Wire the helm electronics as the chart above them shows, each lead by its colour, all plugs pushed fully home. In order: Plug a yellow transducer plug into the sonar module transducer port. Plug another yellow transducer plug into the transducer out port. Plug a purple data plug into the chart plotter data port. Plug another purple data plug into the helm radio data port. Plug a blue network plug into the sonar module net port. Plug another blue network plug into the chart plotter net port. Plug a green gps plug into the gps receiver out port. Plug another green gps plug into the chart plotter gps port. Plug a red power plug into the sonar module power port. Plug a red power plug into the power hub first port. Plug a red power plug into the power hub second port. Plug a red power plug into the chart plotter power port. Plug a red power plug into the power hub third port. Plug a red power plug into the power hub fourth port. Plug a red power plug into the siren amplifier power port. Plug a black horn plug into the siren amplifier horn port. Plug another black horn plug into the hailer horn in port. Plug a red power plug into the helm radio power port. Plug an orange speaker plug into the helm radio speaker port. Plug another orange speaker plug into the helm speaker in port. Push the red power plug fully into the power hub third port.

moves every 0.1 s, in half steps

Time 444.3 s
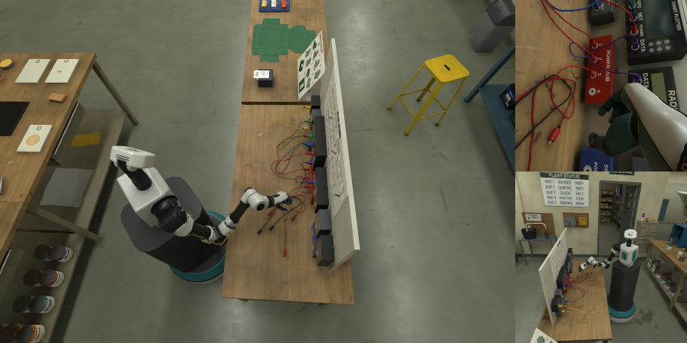C562 R525857381553579469561490579019t515523624i515571625m507543574r490540566l479539560e428862344

R490512385505566516500
R494516387504566515500
R497518387504568512500
R497520387503568510500
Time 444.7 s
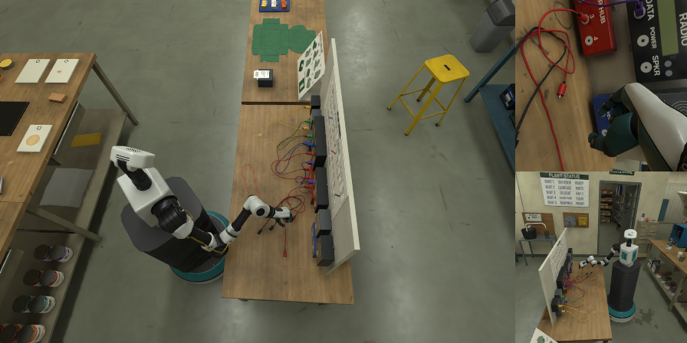C562 R523861358528584454590494543019t515523624i515571625m507543574r490540566l479539560e430860332

R498518389503568510500
R498518392502566509500
R498518399502564506500
R497514423501550504500
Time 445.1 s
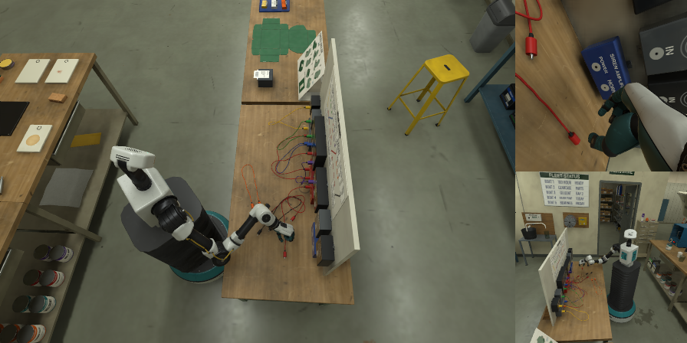C562 R521866337502587450600499501019t515523624i515571625m507543574r490540566l479539560e435854321

R497508446500534503500
R497500474498516501500
R498498491498506501500
hold
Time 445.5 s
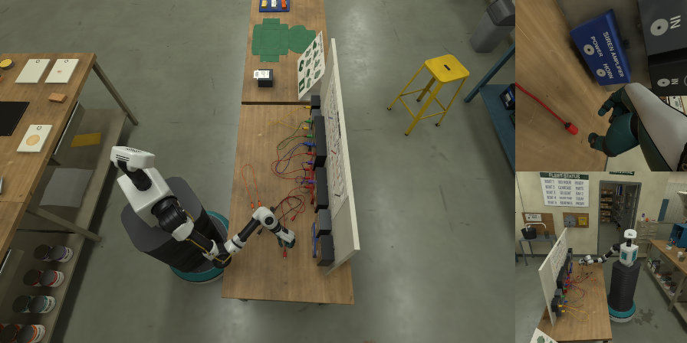C562 R521867332495586450600500490019t515523624i515571625m507543574r490540566l479539560e436852318

hold
R475500517500494500500
R453502535503490500500
R447504540503488500500
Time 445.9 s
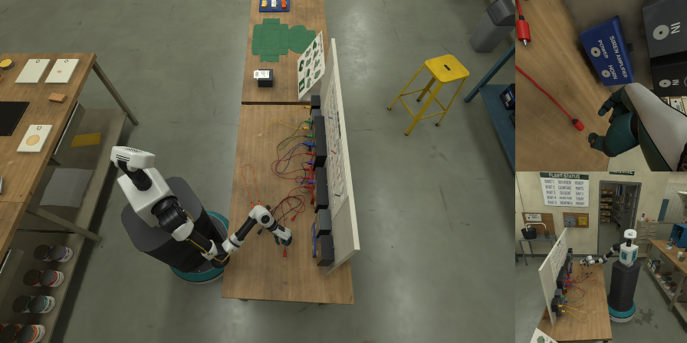C562 R516867336497587451600500495019t515523624i515571625m507543574r490540566l479539560e433854319

R458502531501492502500
R475502517
R491498508500498500500
hold
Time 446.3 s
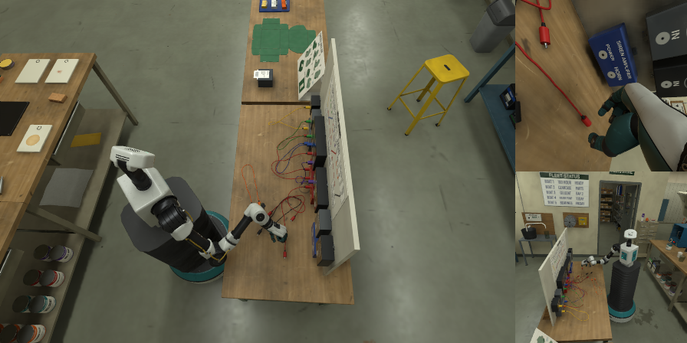C562 R512868339499587451600500498019t515523624i515571625m507543574r490540566l479539560e429857321

hold
hold
B501501496
B503506484
B507512466
